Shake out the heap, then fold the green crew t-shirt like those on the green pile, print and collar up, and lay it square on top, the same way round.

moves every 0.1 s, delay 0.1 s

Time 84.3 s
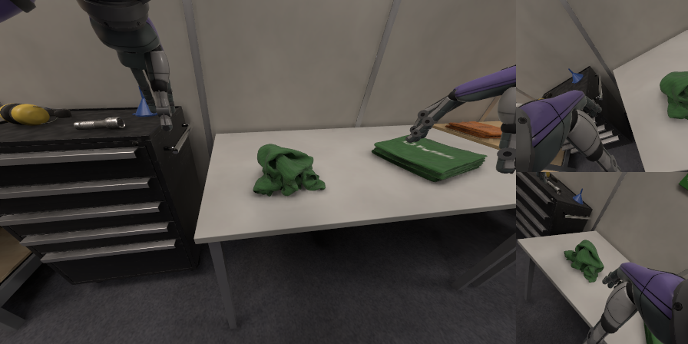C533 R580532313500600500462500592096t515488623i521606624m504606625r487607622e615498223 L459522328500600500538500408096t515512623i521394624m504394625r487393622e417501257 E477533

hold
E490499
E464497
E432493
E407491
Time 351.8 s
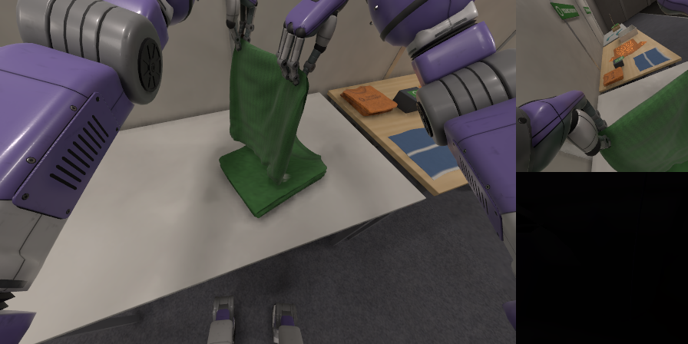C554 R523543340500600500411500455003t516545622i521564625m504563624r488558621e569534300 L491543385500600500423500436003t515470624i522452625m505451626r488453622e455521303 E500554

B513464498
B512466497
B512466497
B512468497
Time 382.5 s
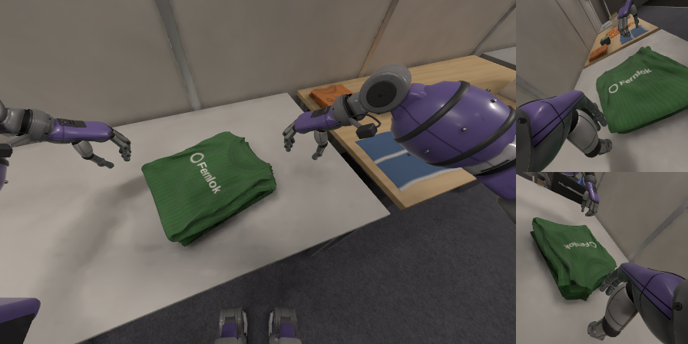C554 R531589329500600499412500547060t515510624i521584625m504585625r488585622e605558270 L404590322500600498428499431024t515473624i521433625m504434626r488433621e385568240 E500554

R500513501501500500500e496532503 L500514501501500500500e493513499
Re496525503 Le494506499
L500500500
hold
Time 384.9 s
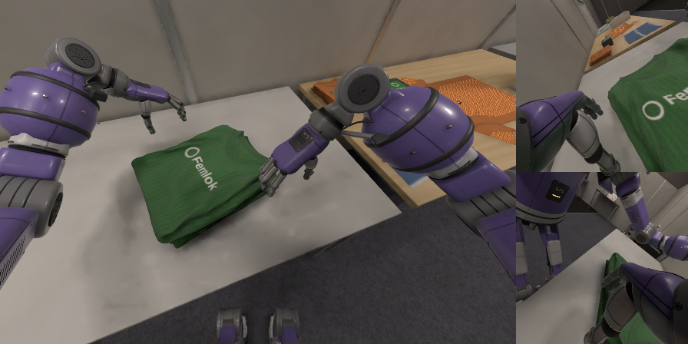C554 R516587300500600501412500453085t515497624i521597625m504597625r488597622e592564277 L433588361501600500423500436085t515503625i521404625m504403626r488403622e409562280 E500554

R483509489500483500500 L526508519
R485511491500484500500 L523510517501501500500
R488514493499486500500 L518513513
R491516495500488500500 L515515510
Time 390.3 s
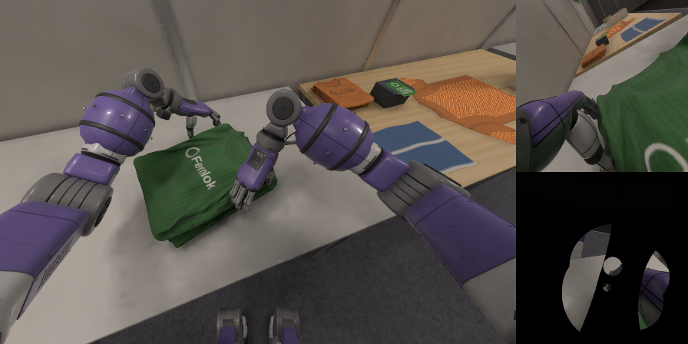C554 R500602303499600500436499423085t512497624i521597625m504597625r487598622e572569286 L455602363501600500422501437085t515503624i521403625m504403626r488403622e418570281 E500554

R505502493t501501500r498495501 L495501508
R510502485t501500500 L490501516
R514499484500503499500t502500500r500499500 L487497518t499500500i500501500
R515493488500506500500r502503499 L486491514i499500500
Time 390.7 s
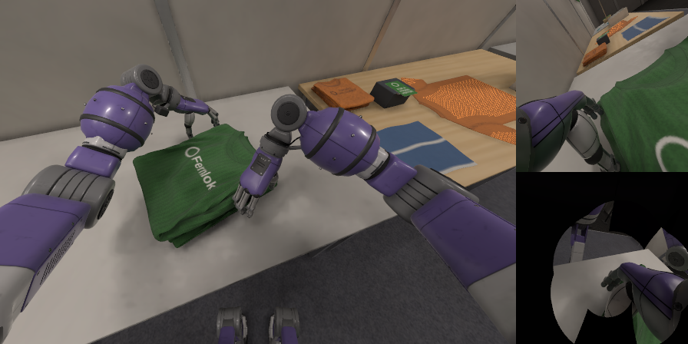C554 R502602299500600500435500424084t513497624i521597625m504597625r486593622e575570284 L452602367501600500422500438085t516503624i522404625m504403626r488403622e420568283 E500554

R515481495500510500500r502504499e523492494 L487480509
R514469500500514500500 L489469504i499499500
R514463504500516500500 L490464500
R514465505499515500500 L489466498
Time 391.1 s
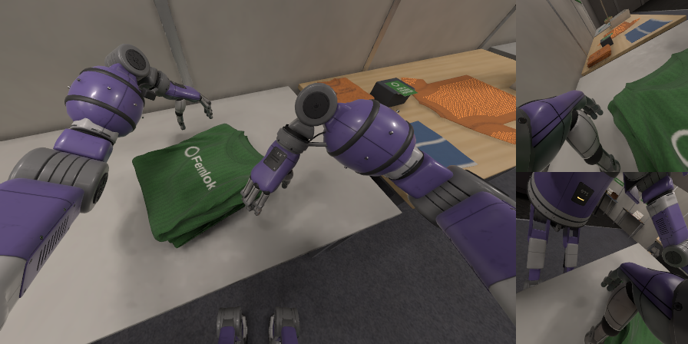C554 R509592298500600501423500436084t514497624i521597625m504597625r488597622e584567281 L447592371501600500422500438085t515503624i521403625m504403626r488403622e420561287 E500554

R515472505499514500500 L488472496500499500500
R515478507500514500500 L487479494500498500500
R514483508500513500500 L486484491500498500500
R514484510500513500500 L485484489500498500500
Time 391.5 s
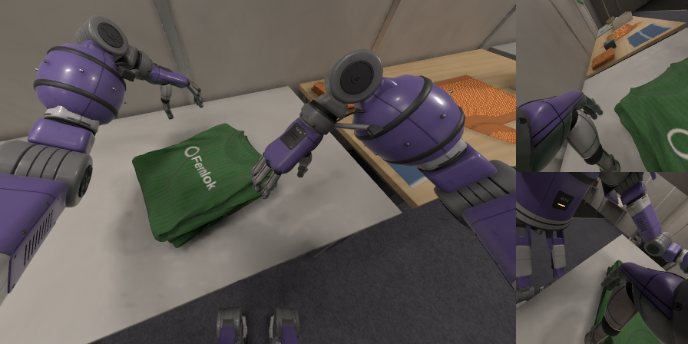C554 R516580301500600501410500456084t514497624i521597625m504597625r488597621e592561279 L441580368500600500423501436085t515503624i521403625m504403626r488403622e415557286 E500554

R513485510499513500500 L483485487500498500500
R513485512500514500500 L482485485500497500500
R512486513500514500500 L481486482
R512486514500513500500 L480487480499498500500
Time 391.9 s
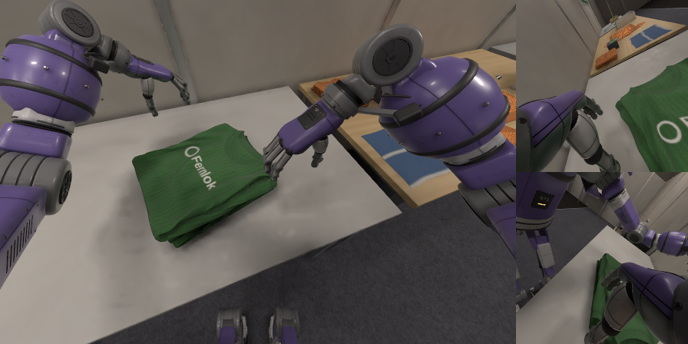C554 R521574306500600500403500474084t514497624i521597625m504597625r488597621e597557277 L433574362500600501425501434085t515503624i521403625m504403626r488403622e408557282 E500554

R512487516500513500500 L478487477499498500500
R512489517500513500500 L477489475499498500500e477498480
R513489519500514500500 L475489473500498500500
R512490519500513500500 L475490471500498500500
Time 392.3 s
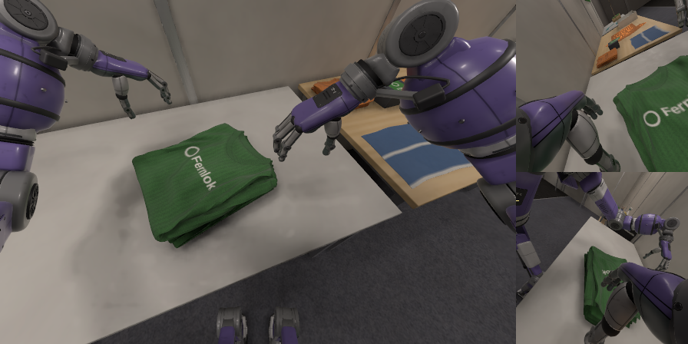C554 R527568313500600500400500494084t514497624i521597625m504597625r488597621e600554276 L423569351500600501427500431085t515503624i521403625m504403626r488403622e398557273 E500554

R512491521500513500500 L474491468499498500500
R511492522500513499500 L472492466499498500500
R511494524500513499500 L471494464499498500500
R511495525500514500500 L470495461499497500500
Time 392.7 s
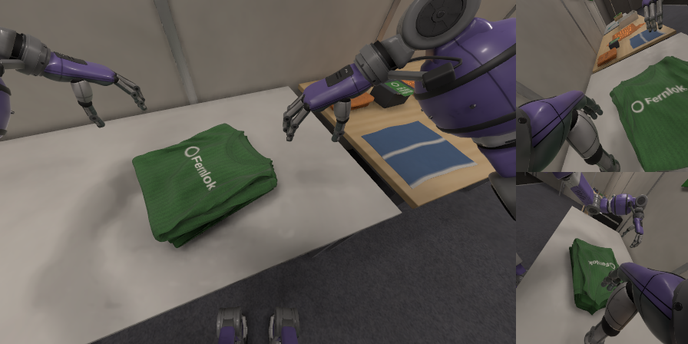C554 R531565321500600500401500511084t514497624i521597625m504597625r488597621e601552276 L413565339500600501429500429085t515503624i521403625m504403626r488403622e391557264 E500554

R511496525501514500500 L469496459500497499500
R511496525501513500500 L469497459500498499500
R509498521500510500500 L474498466499499500500
R506500516500507500500 L481499475
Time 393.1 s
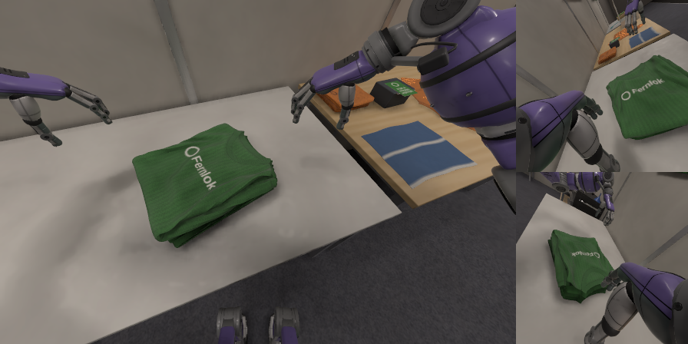C554 R536564332500600500405500530084t514497624i521597625m504597625r488597621e601550277 L401564322500600501432501427085t515503624i521403625m504403626r488403622e381555246 E500554

R503500509501504499500 L490500486499499500500
R501500503
R500500500500500500500
hold
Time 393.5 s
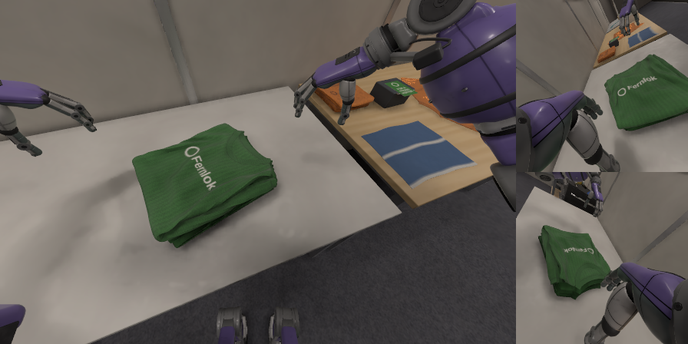C554 R537564335500600500406500535084t514497624i521597625m504597625r488597621e600549278 L397563317500600500433500426085t515503624i521403625m504403626r488403622e380555239 E500554

hold
R492502495501503502500
R484504490503506504500e506505492
R477506486504509506500
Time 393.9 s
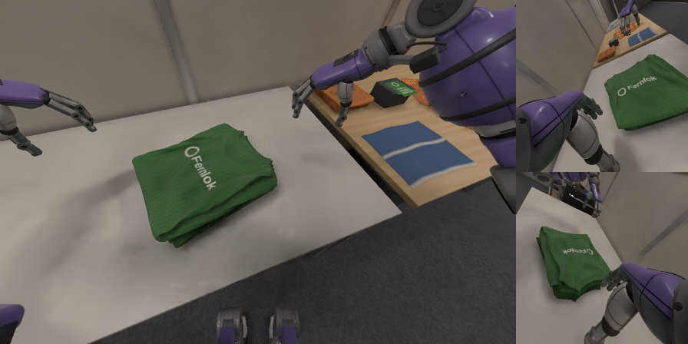C554 R533564333497600502408497539084t514497624i521597625m504597625r488597621e601551276 L397563317500600500433500426085t515503624i521403625m504403626r488403622e380554239 E500554

R473509484504512508500
R471511484505513509500
R471512484505512509500
R473512486505512509500
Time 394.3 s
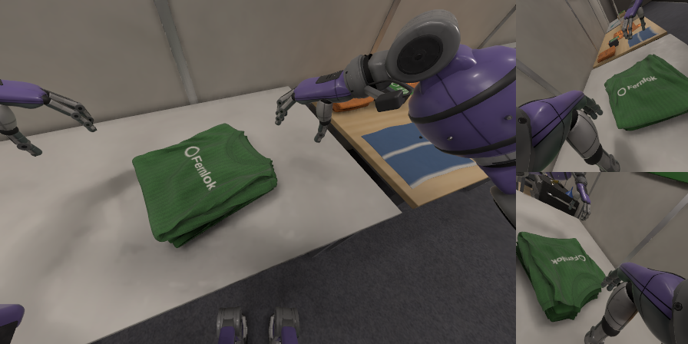C554 R523568327488599510416485552084t514497624i521597625m504597625r488597621e603555272 L397563317500600500433500426085t515503624i521403625m504403626r488403622e380554239 E500554

R474513487505512509500
R473515488507512509500
R474516489508512508500
R475518489508512508500
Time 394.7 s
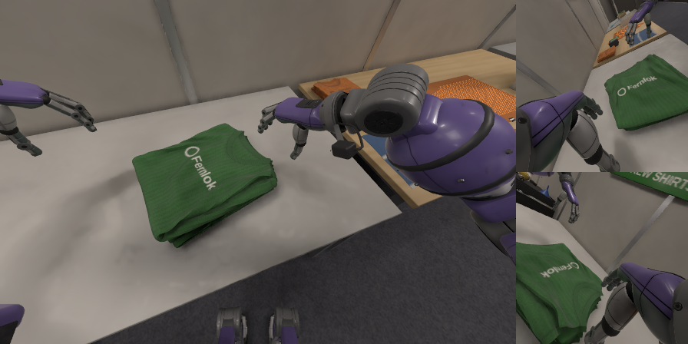C554 R509575322477595523431468565084t514497624i521597625m504597625r488597621e600567267 L397563317500600500433500426085t515503624i521403625m504403626r488403622e380554239 E500554

R477519490508512507500
R483521492508512507500
R488524494508511507500
R493528499505507504500
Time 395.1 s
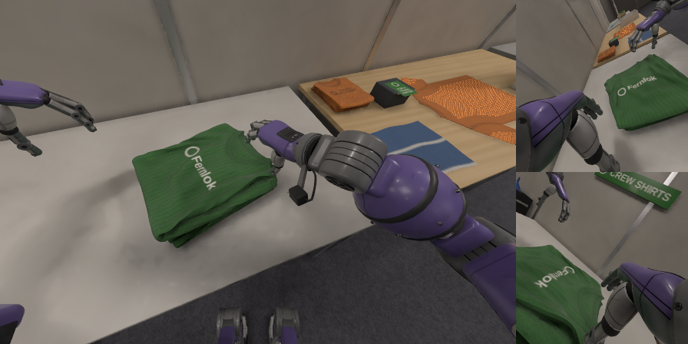C554 R501583319472588538448453571085t514497624i521597625m504597625r488597621e593582258 L397563317500600500433500426085t515503624i521403625m504403626r488403622e380554239 E500554

R496531502
R497528504
R498520504
R499511502
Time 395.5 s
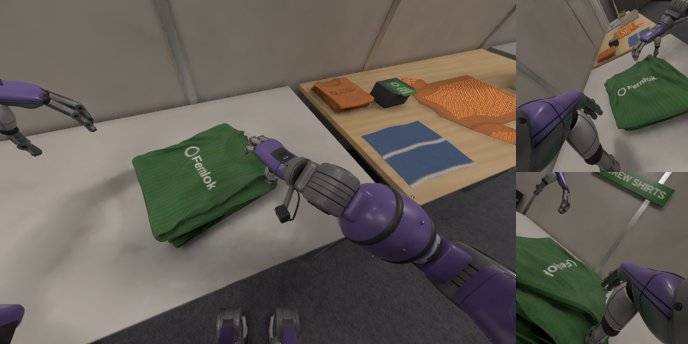C554 R500594320472588540450452572085t514497624i521597625m504597625r488597621e591586253 L397563317500600500433500426085t515503624i521403625m504403626r488403622e380554239 E500554

hold
R501502500500500500500t501499500
hold
hold
R499501503
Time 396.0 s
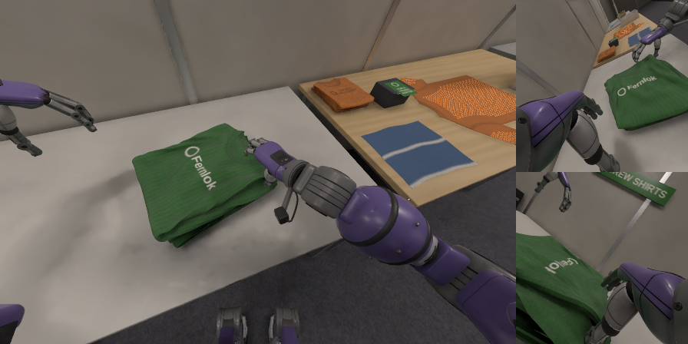C554 R500595320472588540450452572084t515497624i521597625m504597625r488597621e591587252 L397563317500600500433500426085t515503624i521403625m504403626r488403622e380554239 E500554

R497501505
R496502507
R495502509
R494502510t501504501
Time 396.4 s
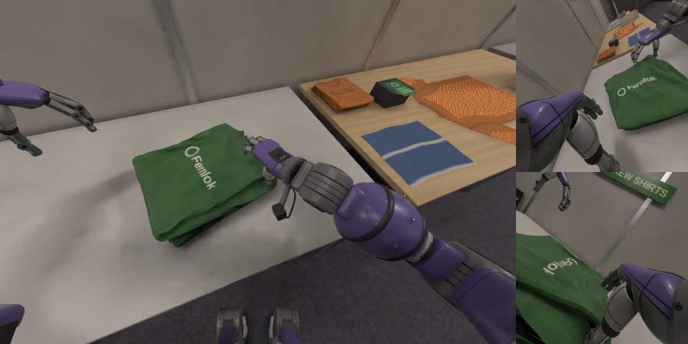C554 R499595322473588539449452572090t515492623i521597625m504597625r488597621e589587254 L397563317500600500433500426085t515503624i521403625m504403626r488403622e379554239 E500554

R493503511t501506501
R494503511t501506501e495499507
R494502510t501506501
R494502510
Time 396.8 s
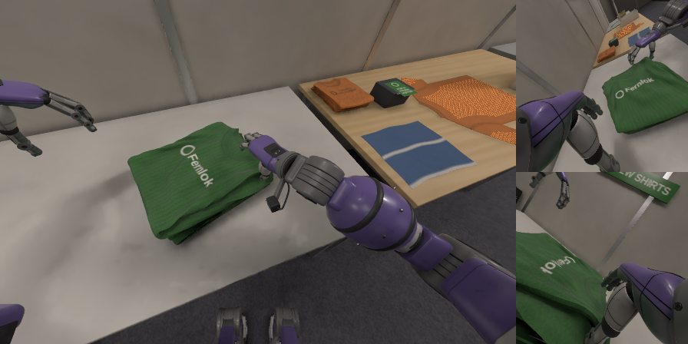C554 R496595326473588539449452572086t515496624i521597625m504597625r488597621e587587257 L397563317500600500433500426085t515503624i521403625m504403626r488403622e380554239 E500554

R494501509t502504501
R495501508
R496501506
hold
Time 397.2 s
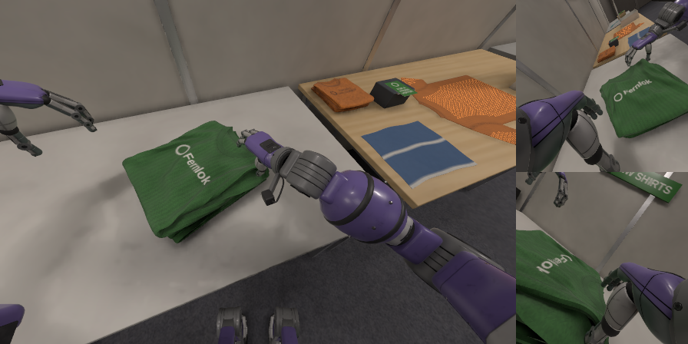C554 R494595329473588539449452572083t515498625i521597625m504597625r488597621e584587260 L397564317500600500433500426085t515503624i521403625m504403626r488403622e380554239 E500554

R500501502
R500501501
Rt501501501
hold
Rt501500500
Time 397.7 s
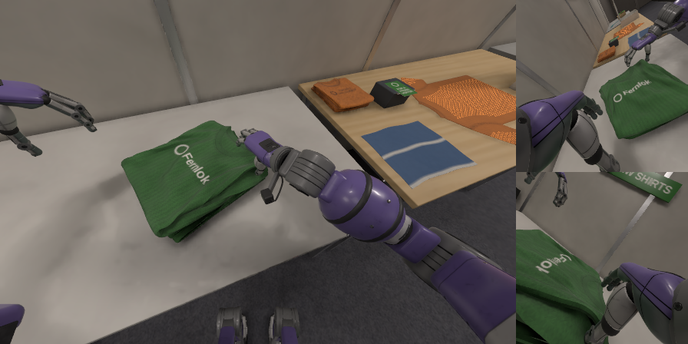C554 R494595329473588539450452572083t515498625i521597625m504597625r488597621e584587260 L397563317500600500433500426085t515503624i521403625m504403626r488403622e380554239 E500554

hold
L501501502500499500500
Rt501500500 L505501507499496500500
Rt501500500 L510501514498492501500
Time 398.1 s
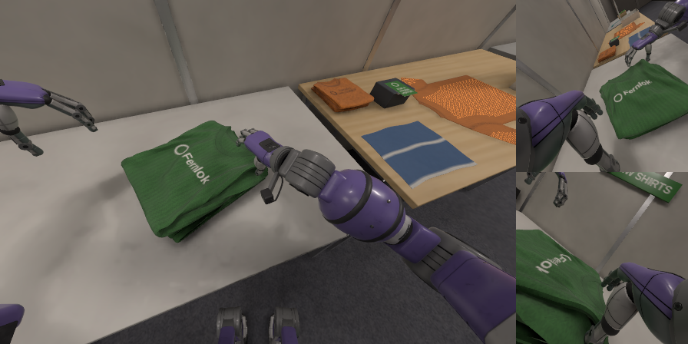C554 R494595329473588540450452572084t515498625i521597625m504597625r488597621e584587260 L398564318500600499435500424085t515503624i521403625m504403626r488403622e380554240 E500554

Rt501499500 L515501521497488502500e503496517
L518502524496485502500e506499523
L520502525496484501500
L520503525496484501500
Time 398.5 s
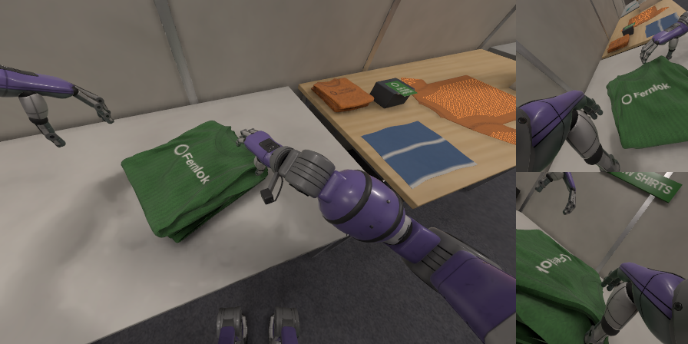C554 R494595329473588540450452572084t515497625i521597625m504597625r488597621e584587260 L405564327498600493452493413085t515503624i521403625m504403626r488403622e382553249 E500554

L520504525496484502500
Rt501499500 L520504524496484502500
L521504523496484502500
L521505522496484502500
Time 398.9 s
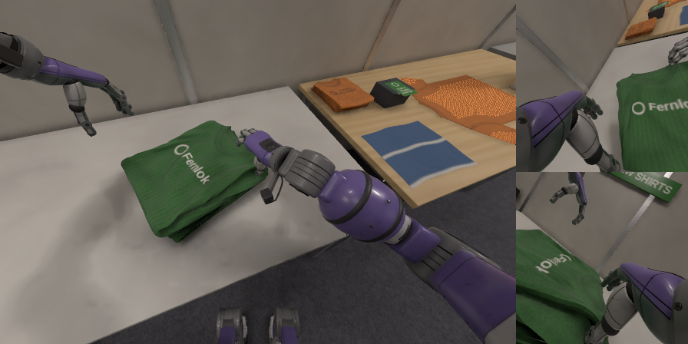C554 R494595329473588540450452572084t515497625i521597625m504597625r488597621e584587260 L412566336498599487471487405085t515503624i521403625m504403626r488403622e387554259 E500554

L521506522497484502500
L521506521497484501500
L522506521496484501500
L523506521495485500500
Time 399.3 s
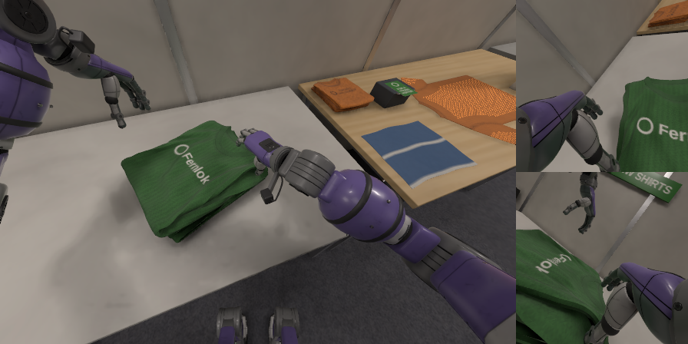C554 R494595329473588540450452572085t515497625i521597625m504597625r488597621e584587260 L423569346501598479498479402085t515503624i521403625m504403626r488403622e398555273 E500554

Rt501499499 L525506521495485499500
L527507522495484499500
L529507523495484499500
Rt500499500 L530508523495485498500
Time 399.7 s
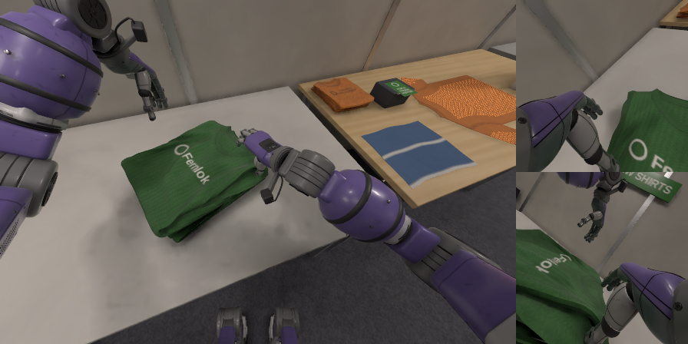C554 R494595329473588540450452572085t515497624i521597625m504597625r488597621e584587260 L434571355508596472520471406085t515503624i521403625m504403626r488403622e410554285 E500554

L530509522496485498500
L528510520496485498500
L527512519495484498500
L523513517495484498500
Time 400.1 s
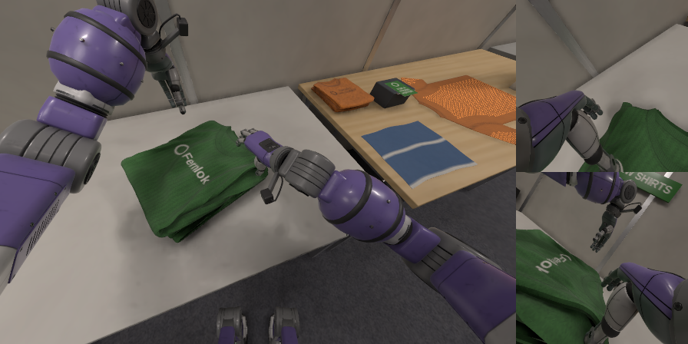C554 R494595329473588540450452572085t515497624i521597625m504597625r488597621e584587260 L447576364518593468540463416085t515503624i521403625m504403626r488403622e424551293 E500554

L520514515495484498500
L516516512496485498500
L510517508496487499500
Rt500499501 L506522504497489499500
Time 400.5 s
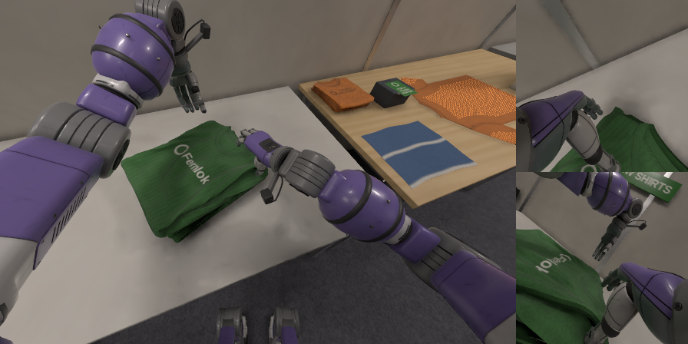C554 R494595329473588540450452572085t515497624i521597625m504597625r488597621e584587260 L454582369528590466556456430085t515503624i521403625m504403626r488403622e435548297 E500554

L504530501499494499500
L502537499
L501532498500500500500
L501524498
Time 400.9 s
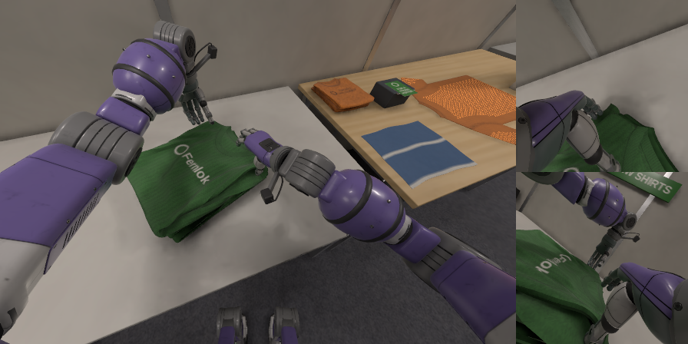C554 R494595329473588540450452572085t515497625i521597625m504597625r488597621e584587260 L456594369531589466559454434085t515503624i521403625m504403626r488403622e437552297 E500554

Rt500499499 L501512500
L500504500
hold
hold
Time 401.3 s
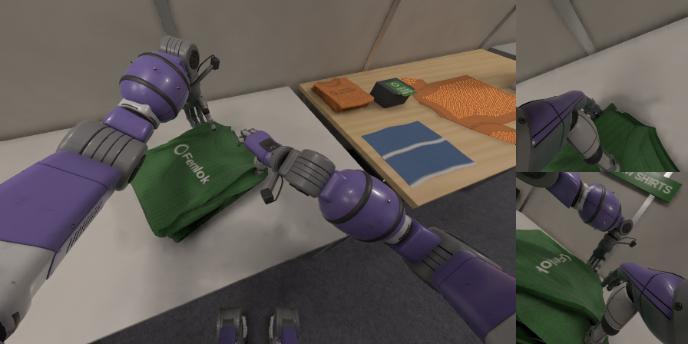C554 R494595329473588539450452572085t515496624i521597625m504597625r488597621e584587260 L456598368530589466559455433085t515503624i521403625m504403626r488403622e437556295 E500554

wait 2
R500500500 L501500499
L503500498
R500499501t500500499 L504500496
L505501495
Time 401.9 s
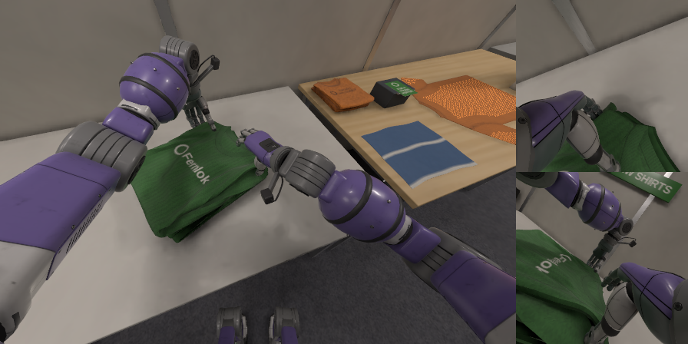C554 R494595329473588540450452572085t515496624i521597625m504597625r488597621e584587260 L456598368530589467559455433085t515503624i521403625m504403626r488403622e437557295 E500554

L506501495500501500500
Rt500501501 L507500496500502500500
L508500496499502500500i500503500m500502499
R500500500 L509501496499502500500i500504501
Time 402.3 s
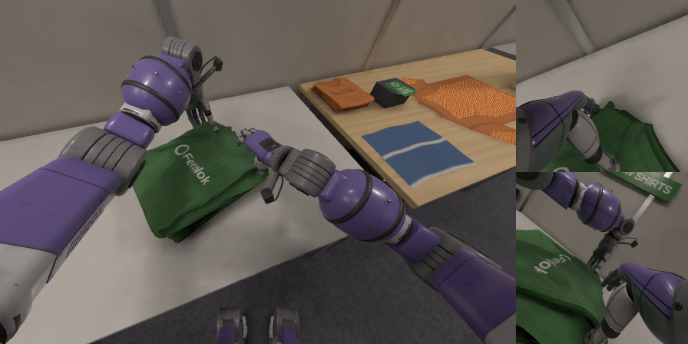C554 R494595329473588539450452572088t515494624i521597625m504597625r488597621e584587260 L458598366529590467559456432088t515503624i521400625m504401625r488402622e437558294 E500554

Rt500504501 L510501497499503499500i500505501m501504500
Rt500506501 L510501497i500506501m501505500r500501500
Rt500508502 L509501498499502499500i500507502m501506501
Rt500510502 L508501498i500508502m500507501
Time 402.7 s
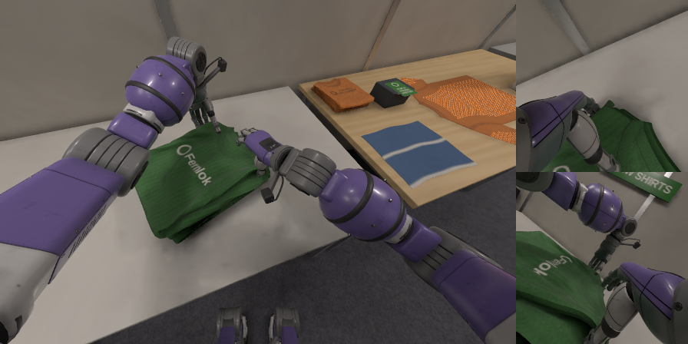C554 R494594329473588539449453572091t514490623i521597625m504597625r488597621e584587261 L461598365528590466557455431089t515503624i521399624m504400624r488402621e438558295 E500554

Rt501512502 Li500509502r500502500
Rt501513502 L505502498499501499500i500510502m500508501
Rt501514502 Li500511502m501509501
Rt501514502 Lm501509501
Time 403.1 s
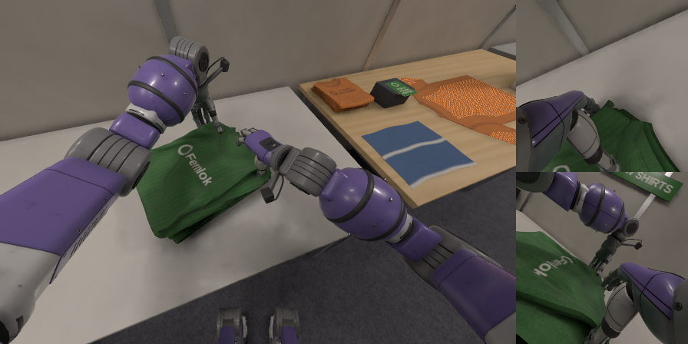C554 R494594329473588539449453572089t514492623i521597625m504597625r488597621e584587261 L462598365528590466556456430089t515503624i521399625m504400625r488402621e438558295 E500554

Rt502513502 Li501512502m501509501r500501501
Lm500508500
Rt501505501 Lr500499500
Rt501501500 Li500505500m500503500
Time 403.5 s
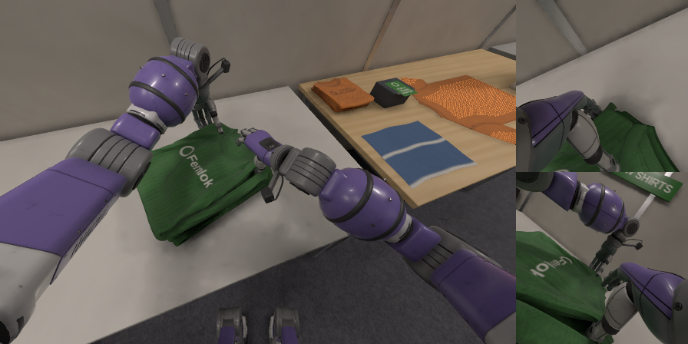C554 R494595329473588539449452572077t515504625i521597625m504597625r488597621e584587260 L463599365528589465556455430081t515503624i522407626m505407626r488403622e438559294 E500554

Rt500498500 Li499504500m500501500
Rt500497500 Li499503500
Rt500496500 Li499502500m499500500
Rt500494499 Li499501500m499499500
Rt500493499 L502500499
Rt500492499 L504500498500501500500i500501500m500498500
R501501499t500492499 L506500497500502500500i500501500
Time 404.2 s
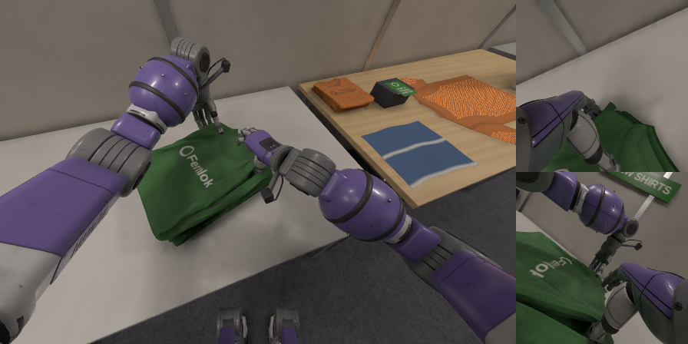C554 R494594329472588540450452572079t515503625i521597625m504597625r488597621e584587260 L463598365528589465556455430082t515503624i521406626m504406625r488402622e438559294 E500554

Rt500492499 L506501497i500501500
R501502499t500493498 L507501498500502500500i500501500m500499500
R501502499 L508500498500502500500i500501500m500499500
R501502499t500494498 L508500497499502499500
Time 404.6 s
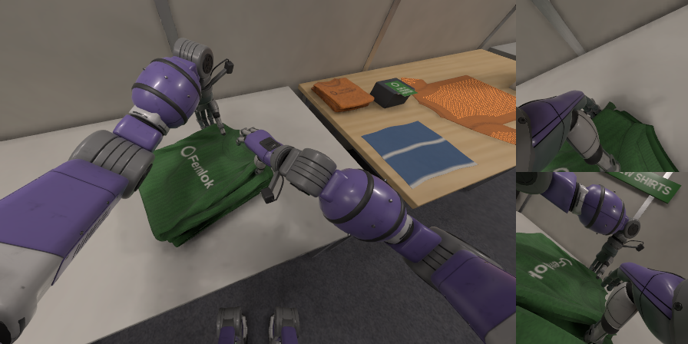C554 R494594329472588540450452572084t516498625i521597625m504597625r488597621e584587260 L465599364527590464554455429084t515503624i520404625m504404625r488402622e439560294 E500554

R501502499 L508500497499502499500i501501501
R501502499t499497500 L506501498500502500500
Rt499499500 L505501499500502500500
Rt499500500
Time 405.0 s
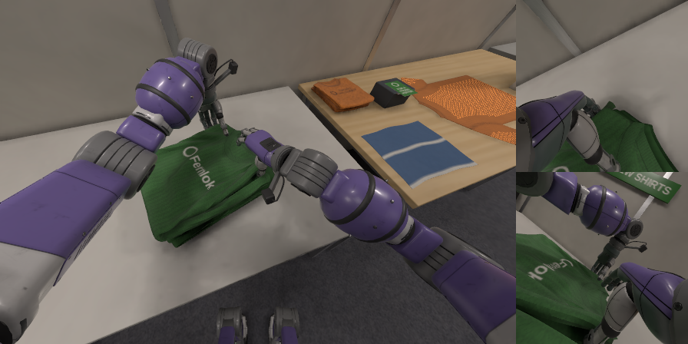C554 R494594329473588539450452572088t515493623i521597625m504597625r488597621e584587260 L468598363526589464552455427086t515503624i521402625m504402625r488402622e440560294 E500554

Rt499500500 Li501504501m501502500
Rt500502500
Rt500502501
Rt500503501
Li501505500m501503500
R500503501t499503501 L501500500
Rt499504501 L501498500m500503501
